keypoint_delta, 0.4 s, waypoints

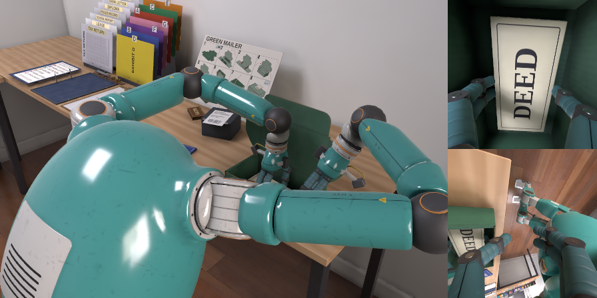R 185 583 755, -52 85 -3, -41 -28 -87, 36, tips 0 -27 146, 12 26 146, -12 26 146. L 142 706 951, 0 100 1, 71 -1 71, 89, tips 0 56 146, 12 -50 147, -12 -50 147. Base. Camera 1487, 0 51 86, 100 0 0

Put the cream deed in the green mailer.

R500500500t500500500i500499500m500500500 L500502500503500503497500497t500502500i500498500m500498500
